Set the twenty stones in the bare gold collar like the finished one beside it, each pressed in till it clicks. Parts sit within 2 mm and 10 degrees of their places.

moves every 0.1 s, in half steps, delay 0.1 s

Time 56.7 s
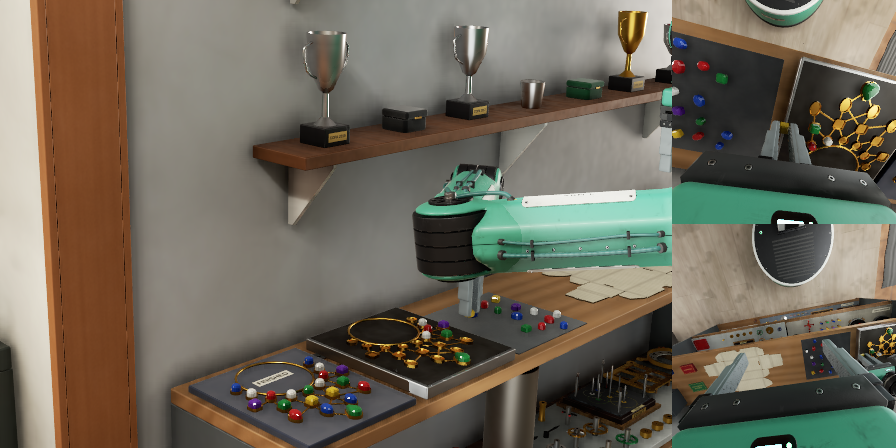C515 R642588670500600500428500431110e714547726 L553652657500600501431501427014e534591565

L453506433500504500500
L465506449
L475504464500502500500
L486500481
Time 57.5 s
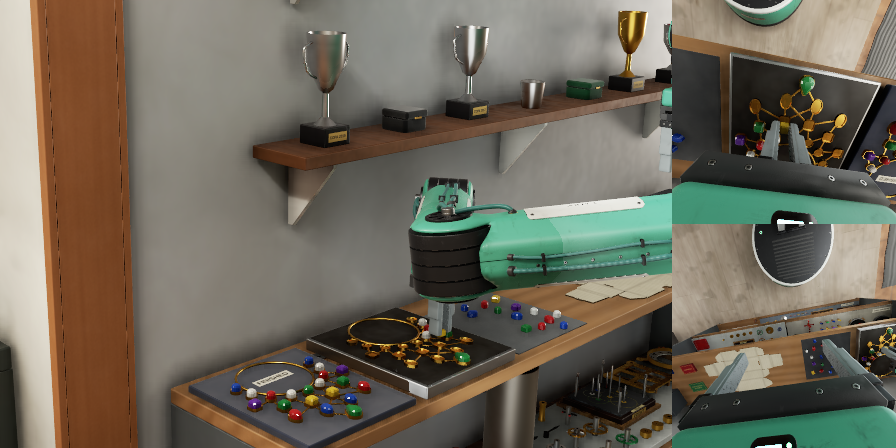C515 R642588670500600500428500431110e714547726 L540653640500600500428500430014e532591547

L502508499e500498503
L502516499
L503516500
L502514499
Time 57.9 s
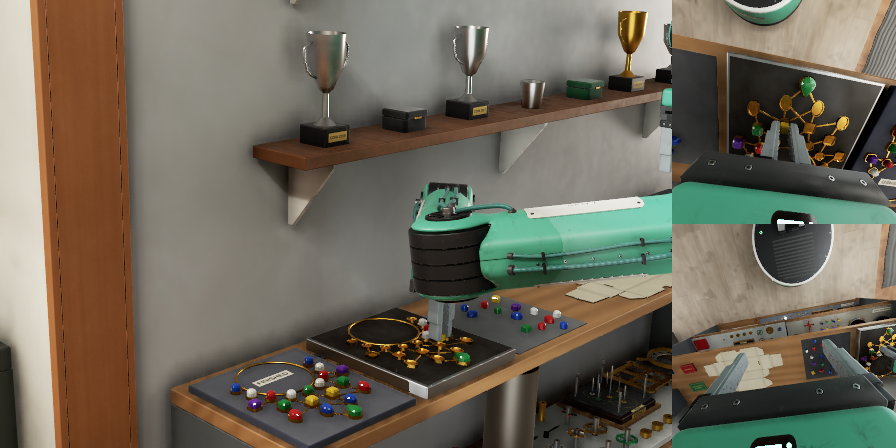C515 R642588670500600500428500431110e714548726 L540656640500600500429500430014e532590547

L502508499
L502502499502500499510
L502500499502500499506
hold
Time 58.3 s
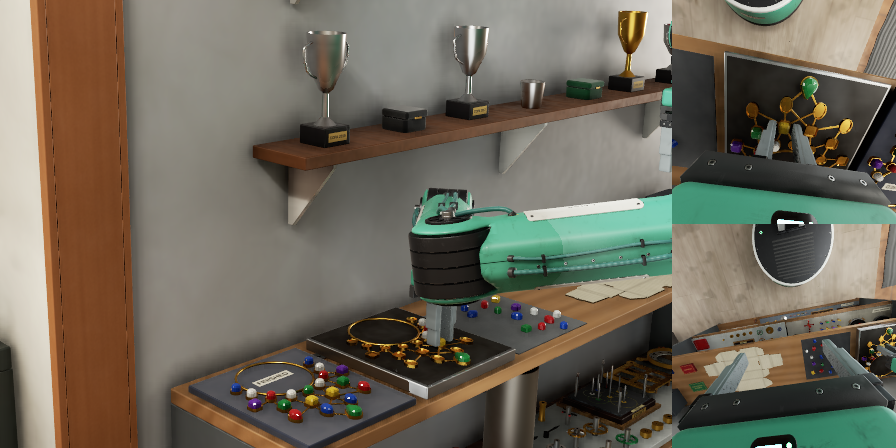C515 R642588670500600500428500431110e714548726 L540658640500600501429501430024e532592547

hold
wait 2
L502494499
L502486499
L502480499
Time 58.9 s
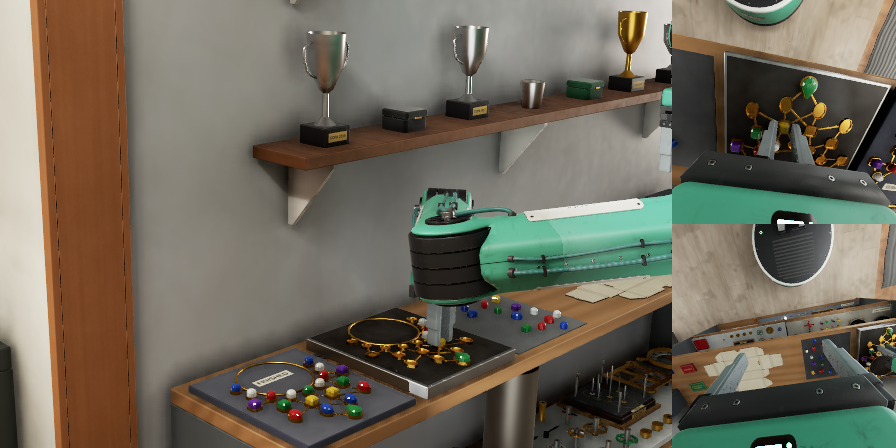C515 R642588670500600500428500431110e714548726 L540657640500600501429501430020e532592547

L503484500
hold
L502496499
L502496499500500500480
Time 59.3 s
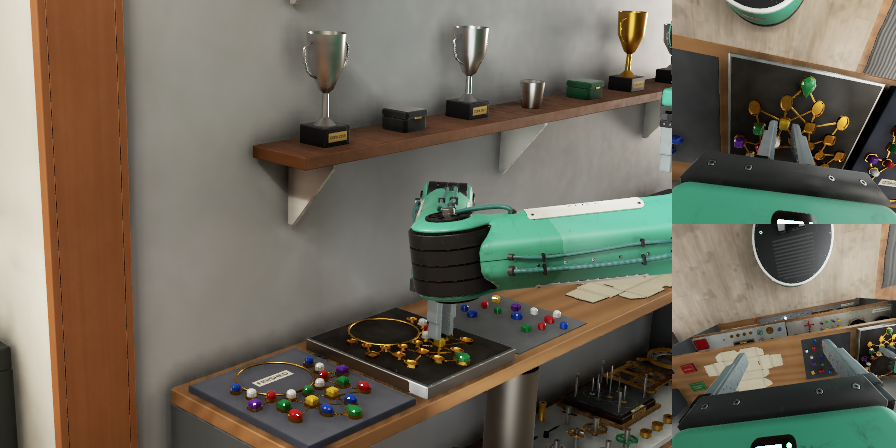C515 R642588670500600500428500431110e714548726 L540655640500600501429501430020e532591547

hold
L502498499
hold
hold
L502504499
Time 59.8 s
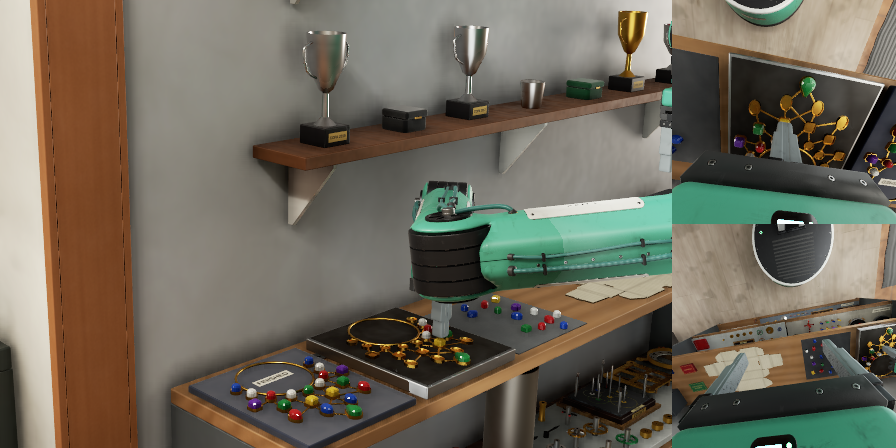C515 R642588670500600500428500431110e714548726 L540655640500600501429501430000e532591547

L502508499
L502512499
L500512500
L502516499
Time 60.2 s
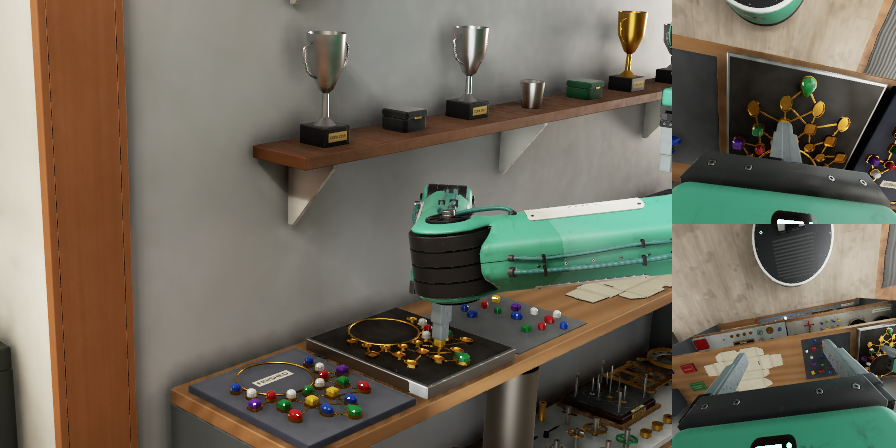C515 R642588670500600500428500431110e714548726 L540656640500600501429501430000e532591547

L502520499
hold
hold
L502508499
L502498499
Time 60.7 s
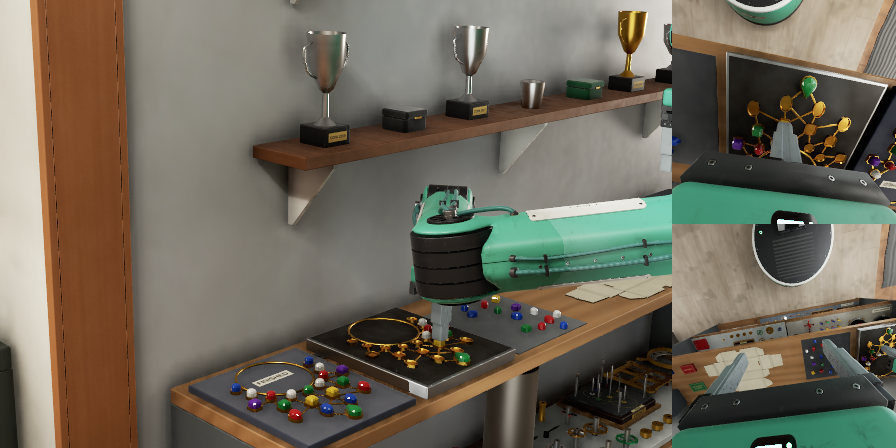C515 R642588670499600500428500431110e714548726 L540656640500600501429501430000e532591547

L502490499
L502484503501500502522
L512482526
L521486554e504492562
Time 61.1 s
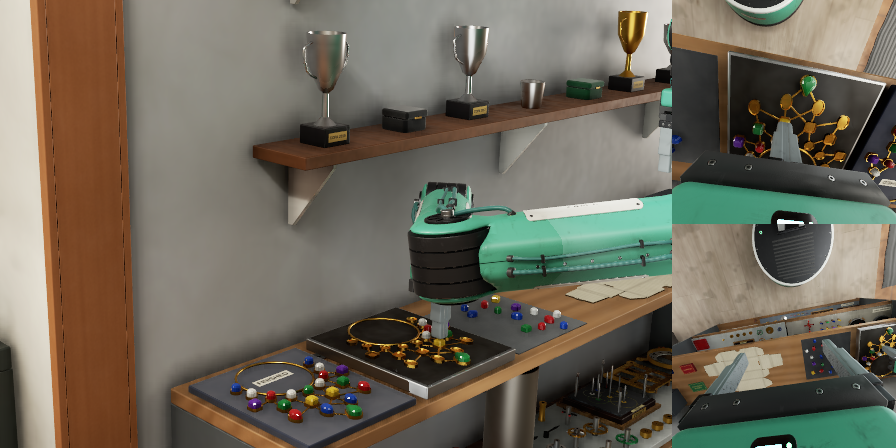C515 R642588670500600500428500431110e714548726 L540655641500600501429500430003e532591548

L528494581
L532498596
L534498599
L534496599500500500500
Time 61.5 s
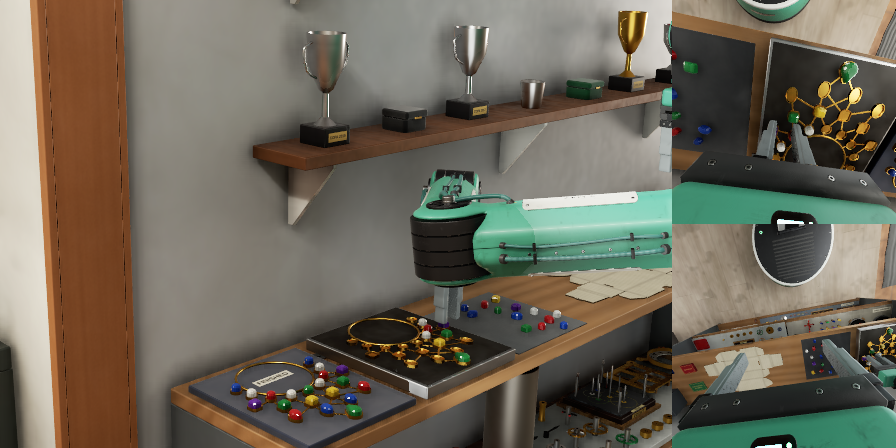C515 R642588670500600500428500431110e714547726 L546653657500600500428500430022e534591564

L533498598
L534500599e542498601
L532504593
L528506584
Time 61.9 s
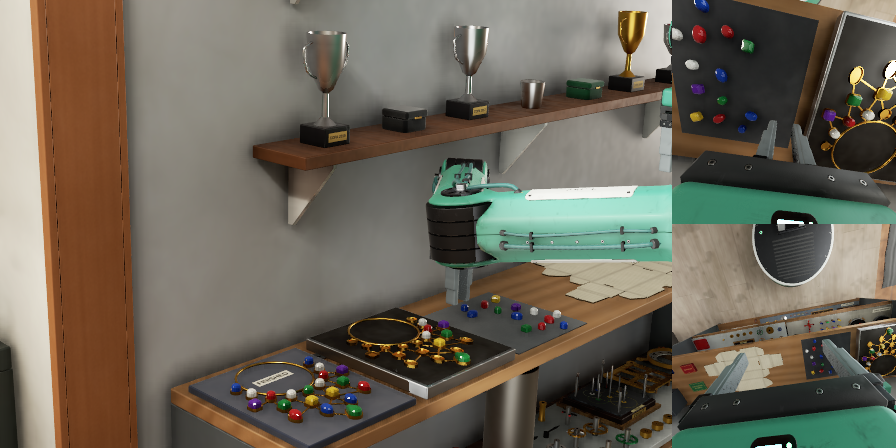C515 R642588670500600500428500431110e714547726 L553653680500600500429500430022e542591587

L522508563
L516506545
L508502524
L503500508
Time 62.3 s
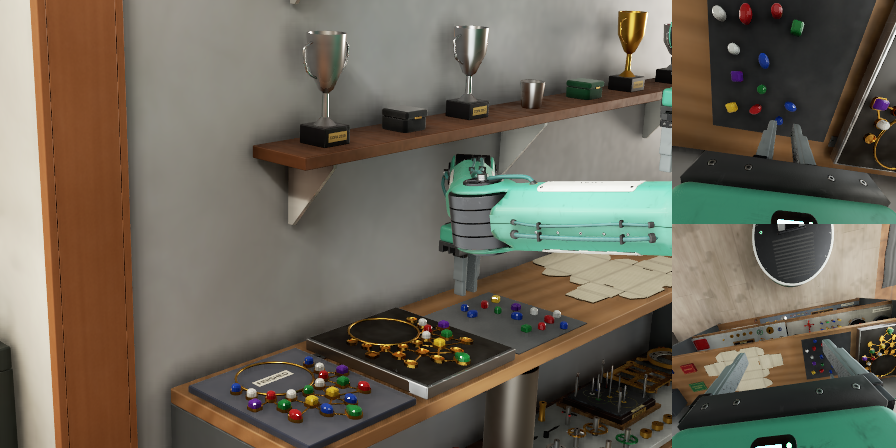C515 R642588670500600500428500431110e714547726 L558655695500600500429500430022e551592602

L500498500
hold
hold
L500498497500502500500
hold
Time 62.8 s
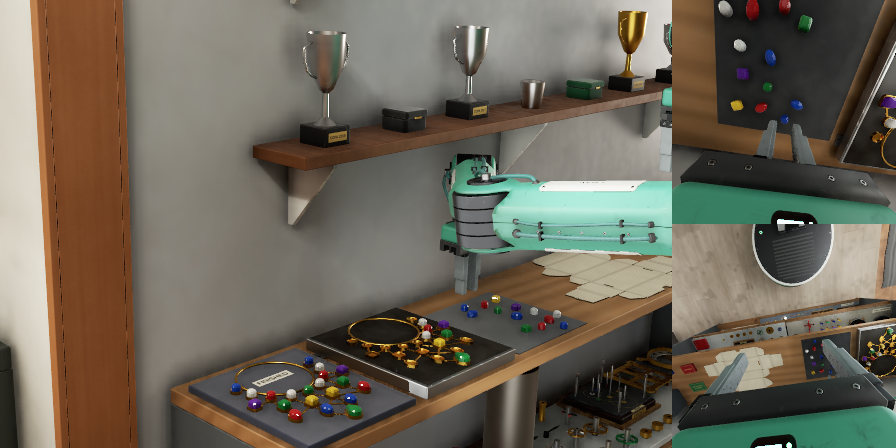C515 R642588670500600500428500431110e714547726 L558655696500600500428500430022e552592603

hold
L500516497
L500532497
L500532497
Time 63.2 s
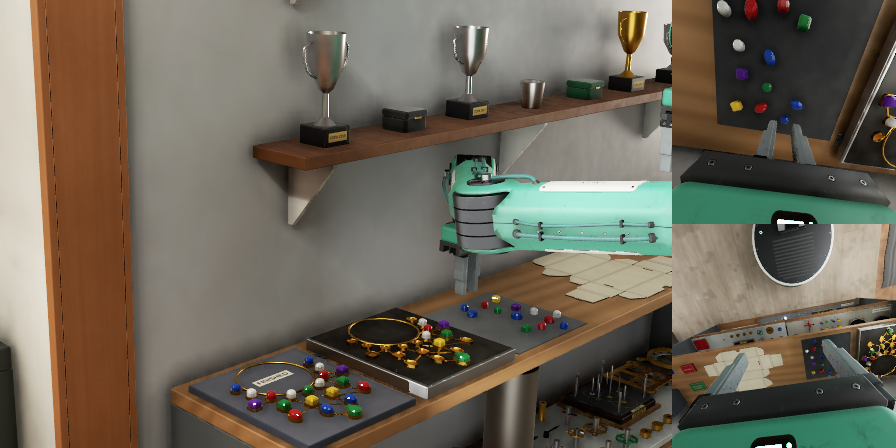C515 R642588670500600500428500431110e714547726 L558657696500600500428500431022e552593603

L500524497
L500514497
L500506497
hold
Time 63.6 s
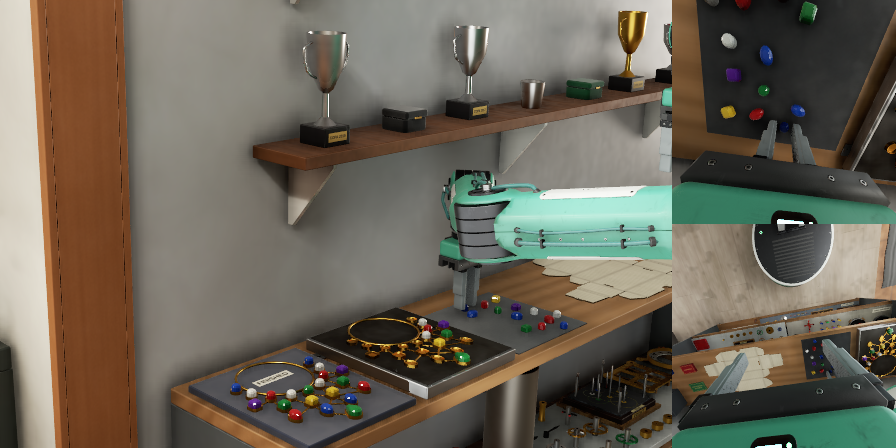C515 R642588670500600500428500431110e714547726 L558663696500600500428500431022e553596603

hold
L502498499500500500478
hold
L500498497
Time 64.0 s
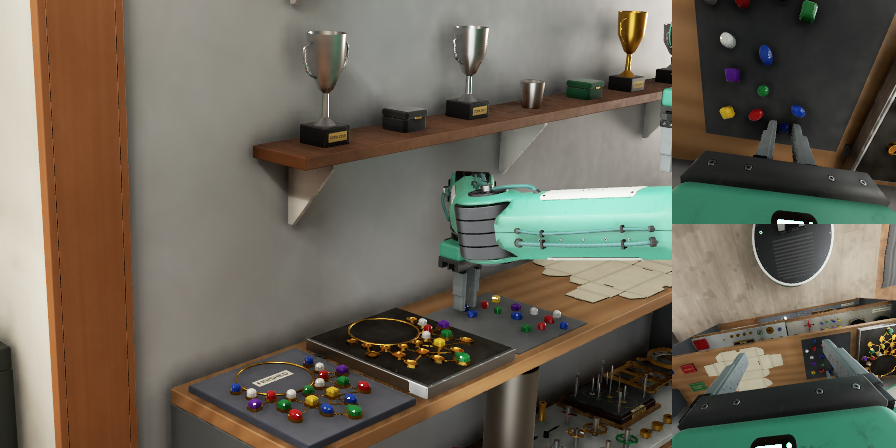C515 R642588670500600500428500431110e714547726 L558663696500600500428500431014e553597603

hold
hold
hold
L499486496
L497470492e494480499
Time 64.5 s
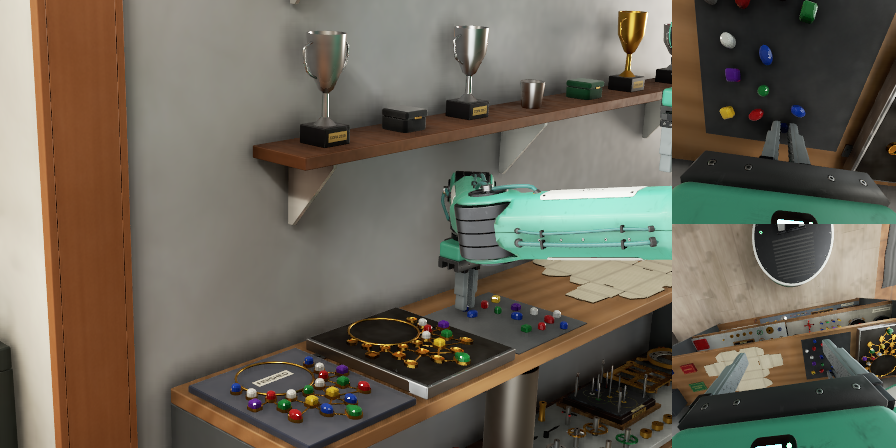C515 R642588670500600500428500431110e714547726 L558663696500600500428500431012e553597603

L487458482
L474452472
L458462454
L445472439
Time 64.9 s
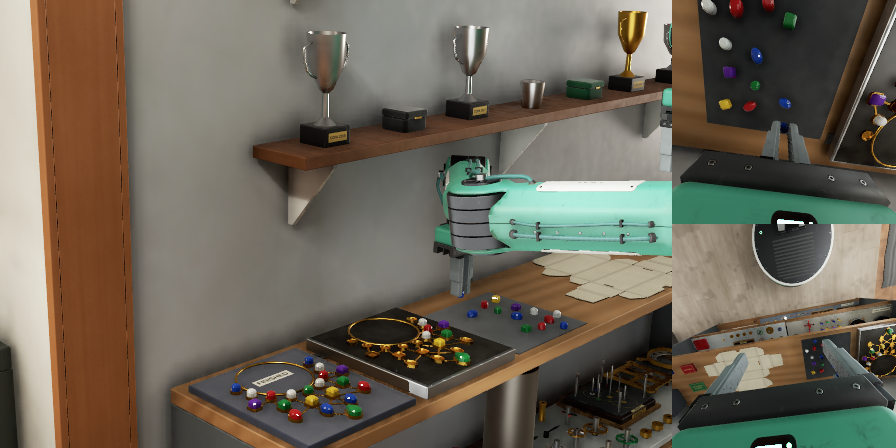C515 R642588670499600500428499431110e714547726 L554654692499600500428500431012e549592600

L438486434
L437496432e469496441
L441504434e473496443
L446504441
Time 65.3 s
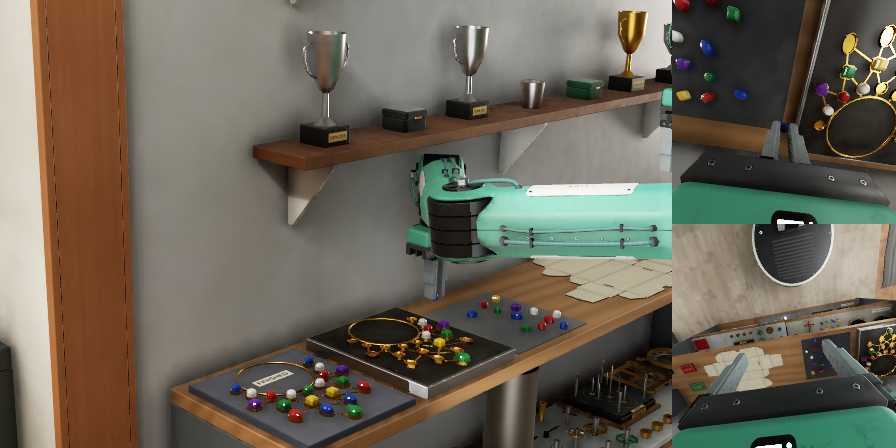C515 R642588670500600500428500431110e714547726 L540652678500600500428500431012e541590586

L458504454
L471504467
L484502482
L495498494
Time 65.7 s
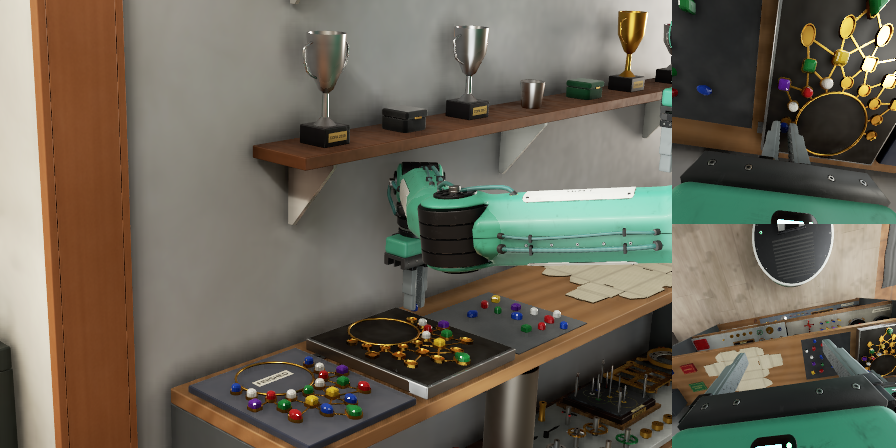C515 R642588670500600500428500431110e714547726 L531654669500600500428500431012e537591576

L500498497
L500498497
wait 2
L502506499
L502516499
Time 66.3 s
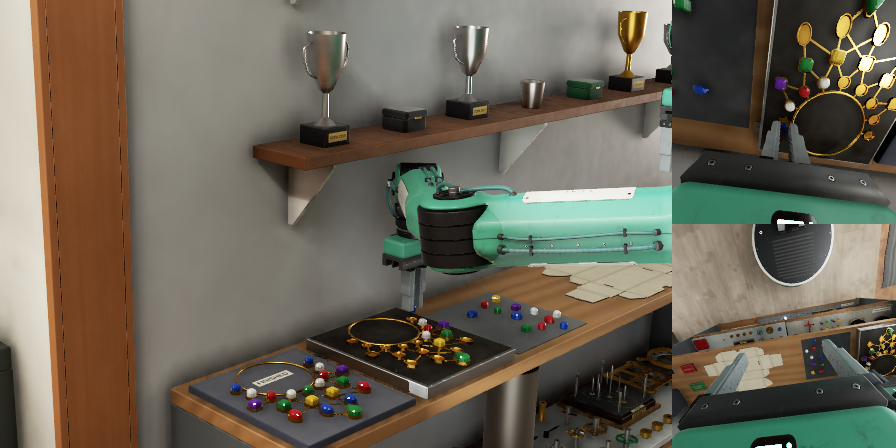C515 R642588670500600500428500431110e714547726 L531654668500600500428500431012e537591575

L502518499
L502514499
L502508499
L502502499500500500510
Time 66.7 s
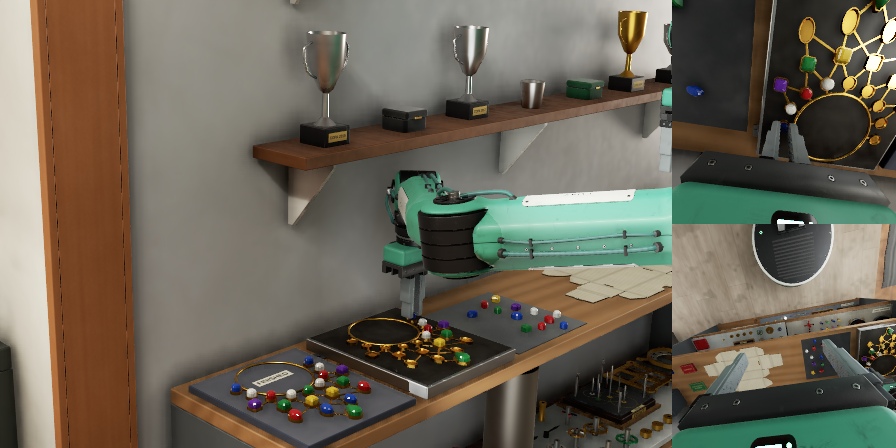C515 R642588670500600500428500431110e714547726 L531657668500600500428500431012e537592575

L502500499500500500506
hold
hold
L502498499
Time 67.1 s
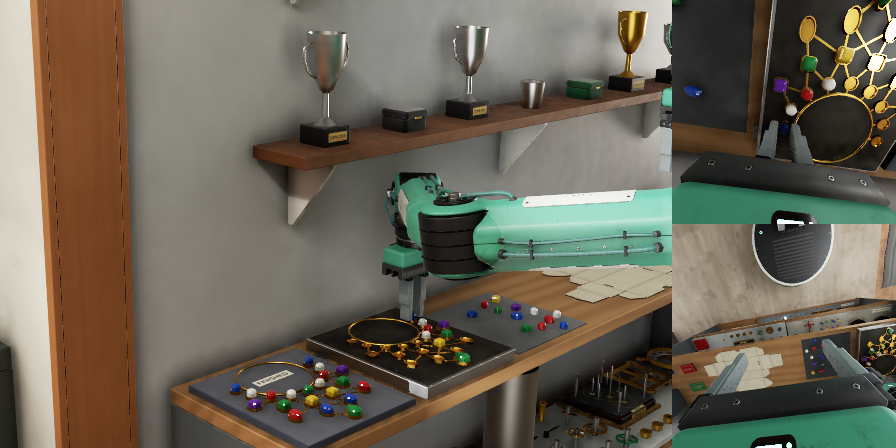C515 R642588670500600500428500431110e714547726 L531658669500600500428500431018e537593575

hold
L502494499
L502486499
L500480497
L500484497
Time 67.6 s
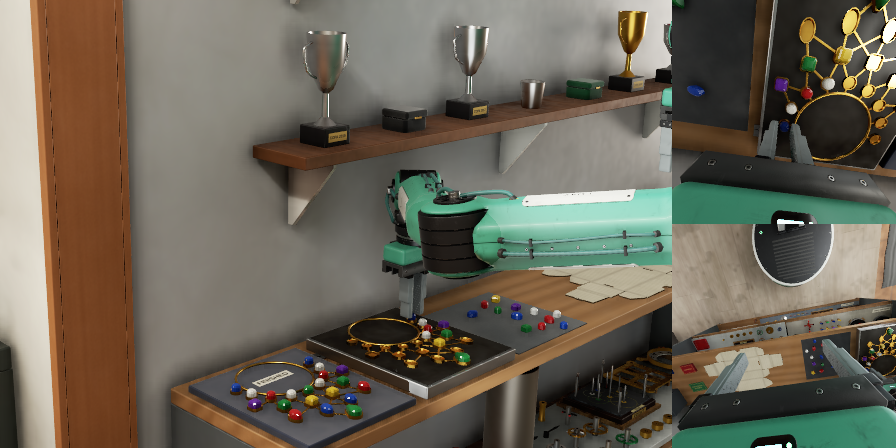C515 R642588670500600500428500431110e714547726 L531656669500600500428500431018e537592575

hold
L502496499
L502498499502500499482
hold
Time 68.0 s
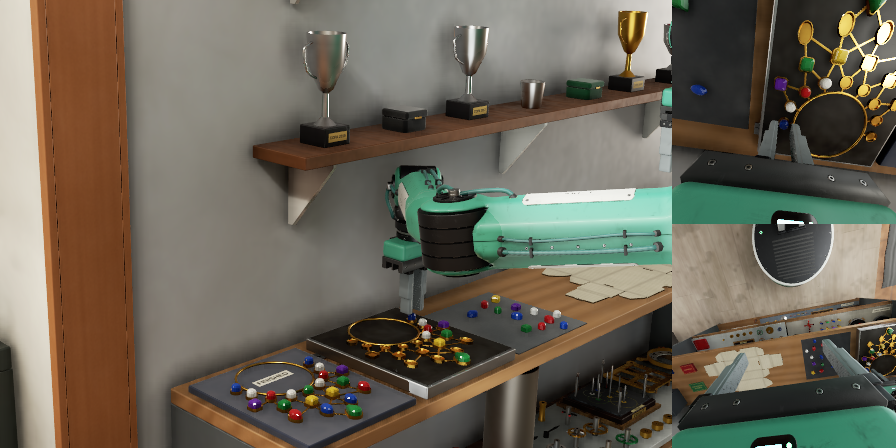C515 R642588670500600500428500431110e714547726 L531655669500600500428500431017e537592575

hold
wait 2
L502502499
L502508499
L502512499
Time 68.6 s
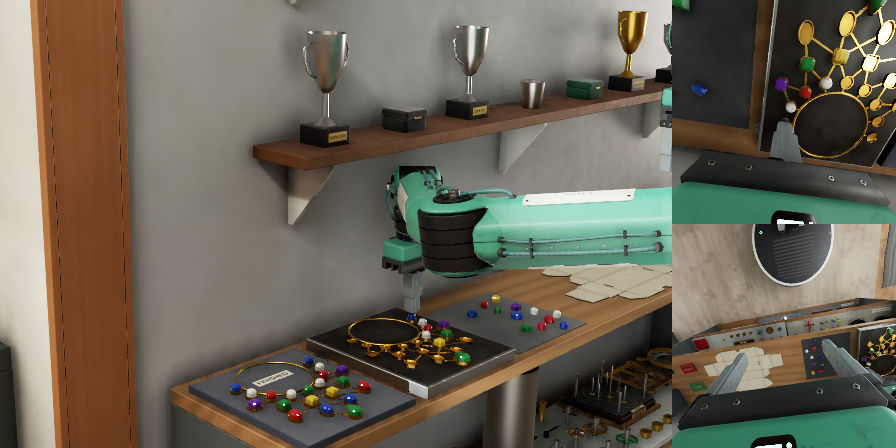C515 R642588670500600500428500431110e714547726 L531655669500600501428501431000e537592575

L500512497
L500518497
L500520497
L500520497
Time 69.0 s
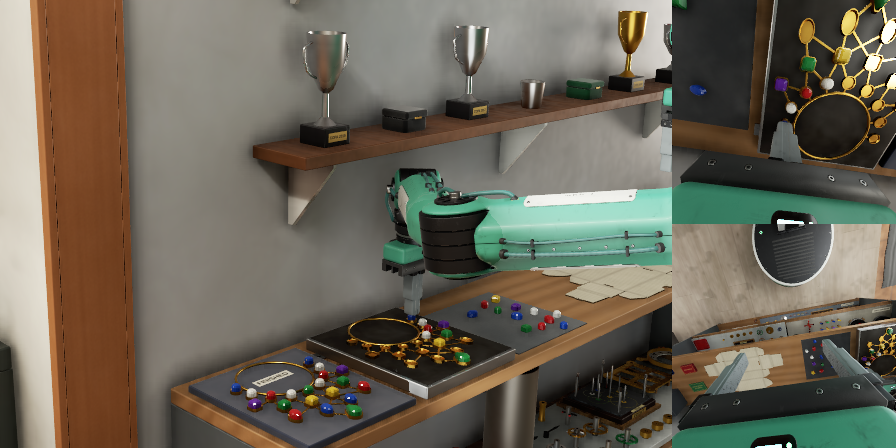C515 R642588670499600500428500431110e714547726 L531656669500600501428501431000e537593575

hold
hold
L500510497e501498504
L500500497
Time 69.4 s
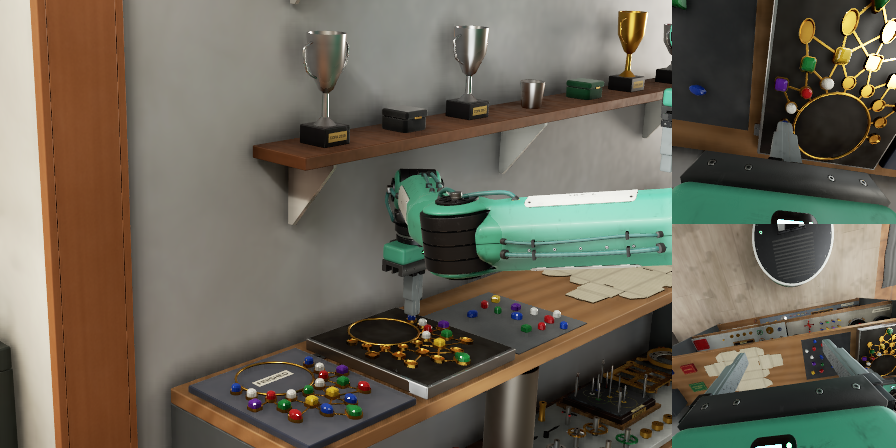C515 R642588670499600500428500431110e714548726 L531656669500600501428501431000e537593575

L500490497
L504484499501498502522
L528482507501492502500
L552486516500486500500
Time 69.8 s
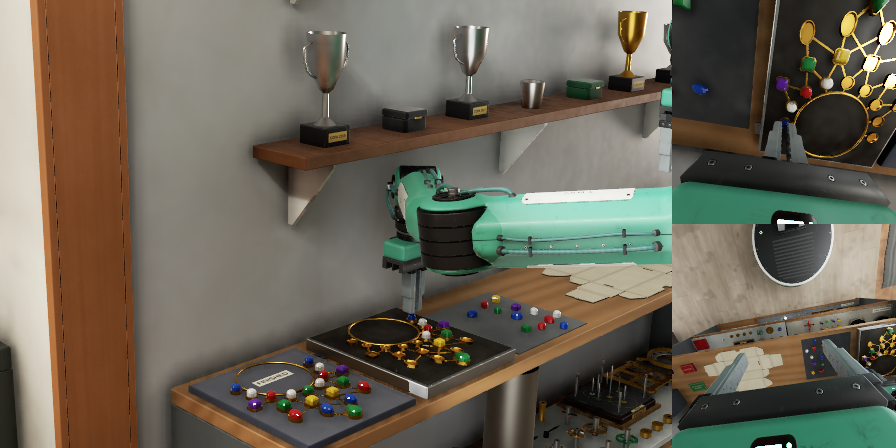C515 R642588670500600500428500431110e714548726 L532654669500600501429500430018e537591575

L572490526500484500500
L585496531498484501500
L591498532498482501500e519500546
L591498532500482500500
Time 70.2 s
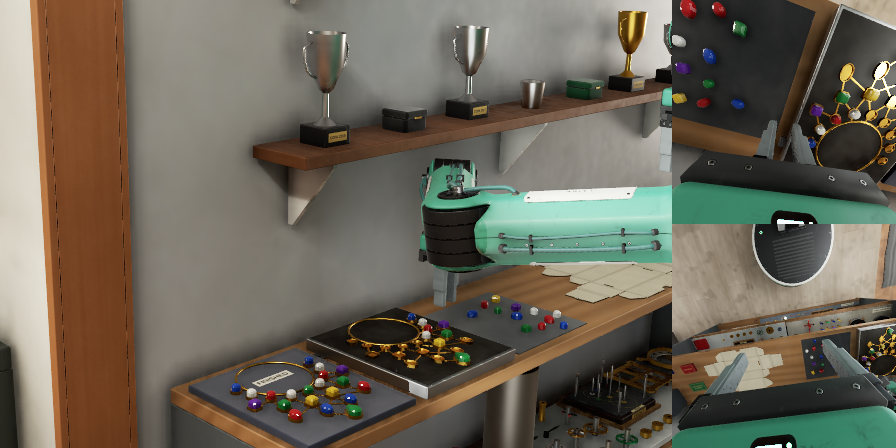C515 R642588670500600500428500431110e714547726 L549653675500600500438500421022e539592581

L590498530502484499500
L590500530502484499500
L584504530500482500500
L575510527500484500500
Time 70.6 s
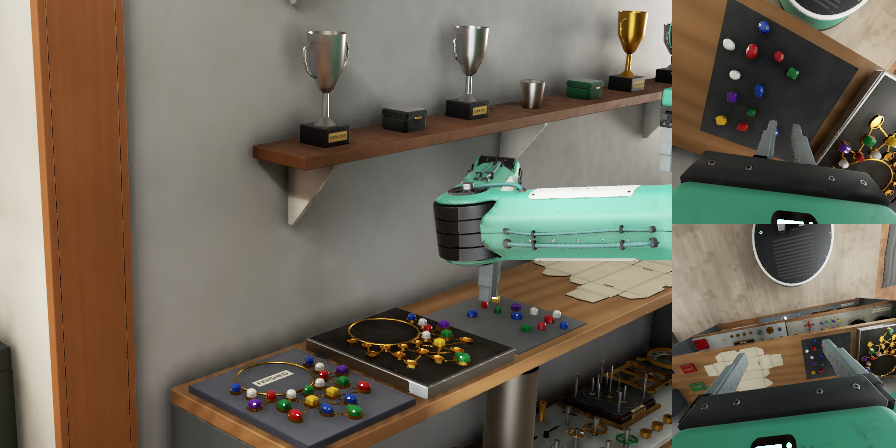C515 R642588670500600500428500431110e714547726 L568653682500600500449500414022e544593590

L560510520500486500500e523508535
L542506513500486500500e517502527
L523500508
L510500500502496499500
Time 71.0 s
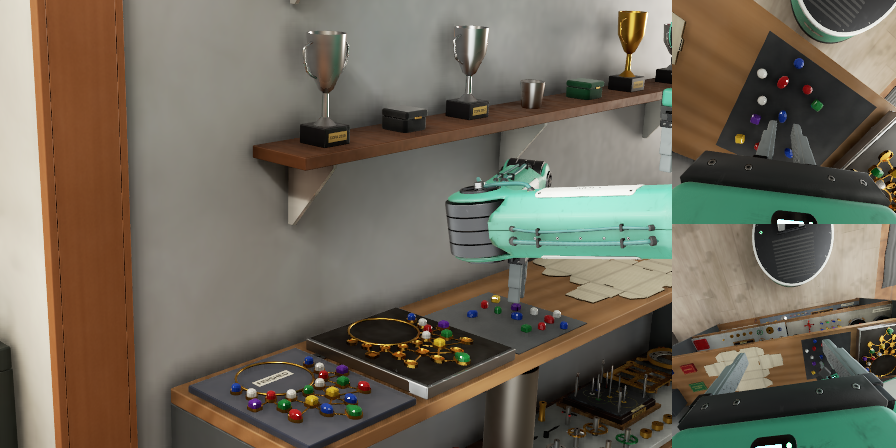C515 R642588670500600500428500431110e714547726 L580655687499600500459500409022e549594598

L503498498
L500498497500500500500
hold
hold
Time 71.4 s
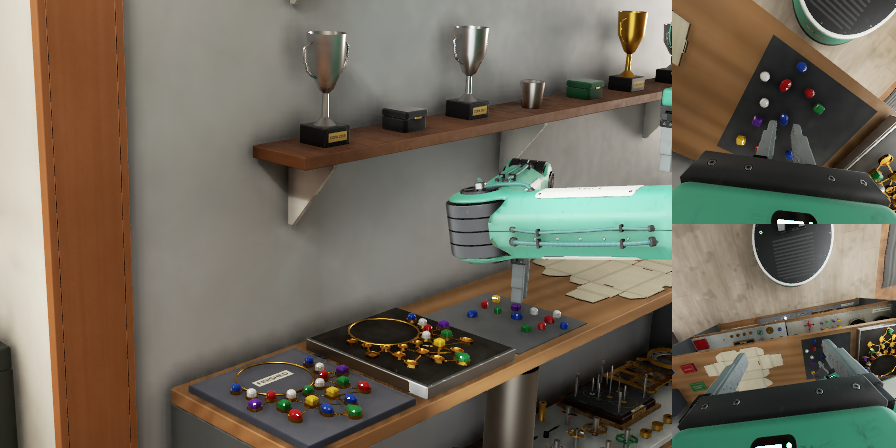C515 R642588670500600500428500431110e714547726 L581655687500600500460500408022e549595599

L500516497
L500532497
L500532497
L499524498
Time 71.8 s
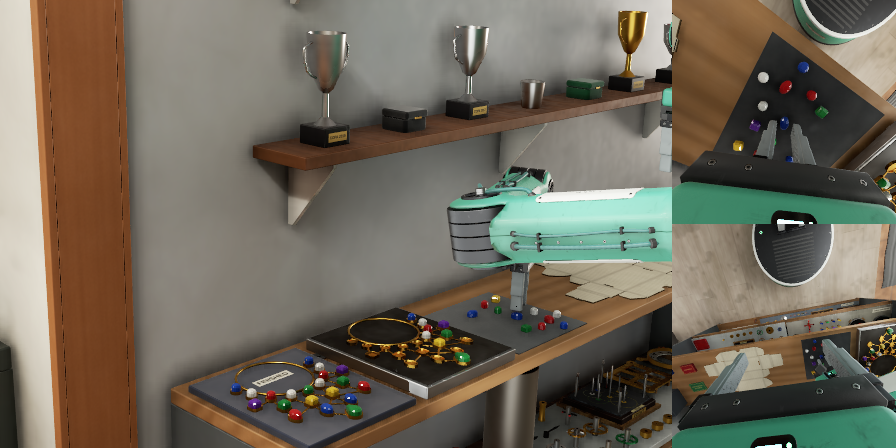C515 R642588670500600500428500431110e714548726 L581660687500600500460500408022e550597599

L500516497
L500506497
hold
L499500498500500500478
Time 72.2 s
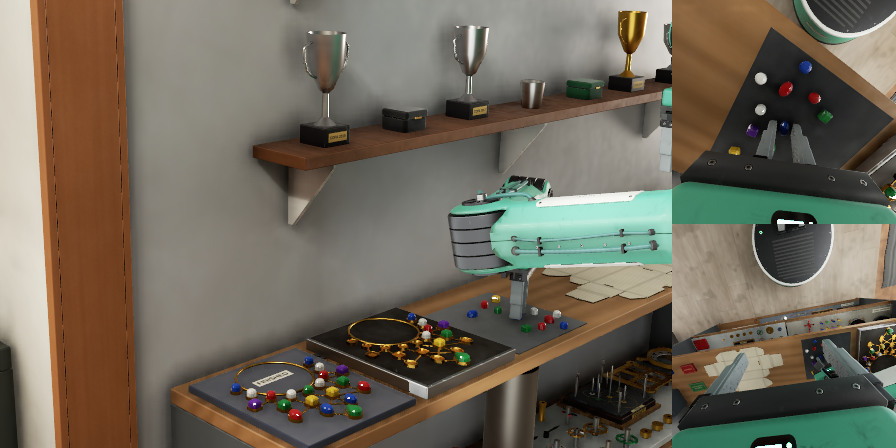C515 R642588670500600500428500431110e714547726 L581663687500600500460500408022e550599599

hold
hold
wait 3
L499484496
L497468492
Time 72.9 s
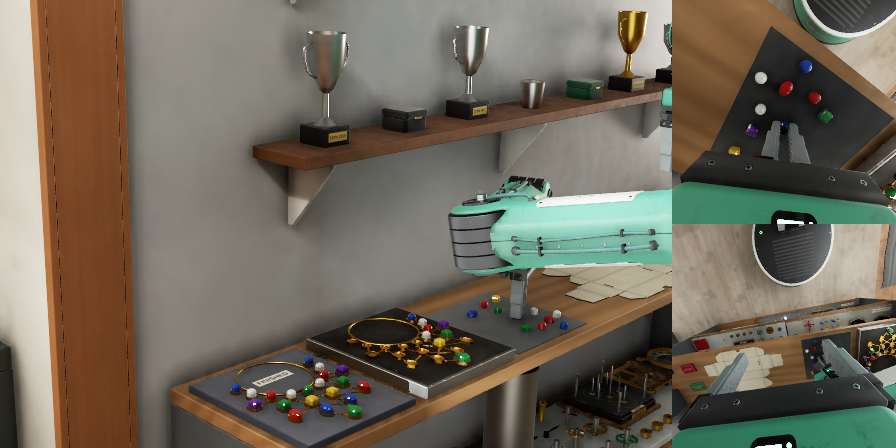C515 R642588670500600500428500431110e714548726 L581663687500600500460500408012e550599599

L490456480500506500500
L481454464500512500500
L465462443500514500500e466476451
L453474427500514500500e460480433
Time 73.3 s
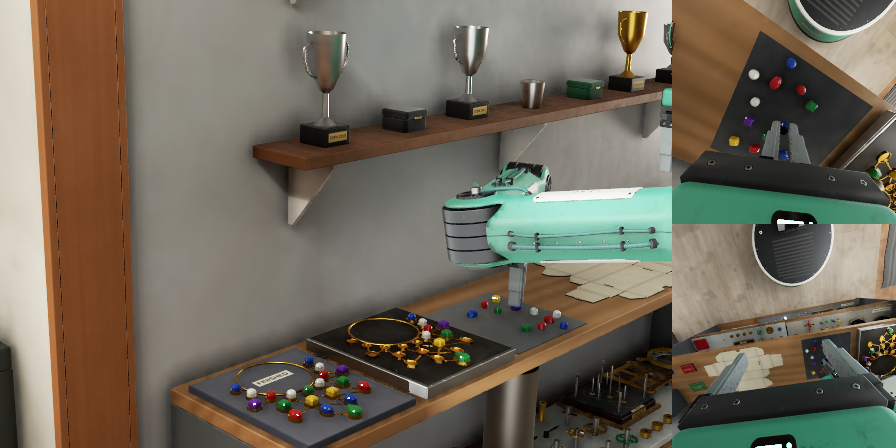C515 R642588670499600500428499431110e714548726 L578655683499600500456500410012e547595595

L450488420500514500500e460490420
L451496417500514500500e465498416
L449498418499514498500e470496415
L449498418499514498500e474494415
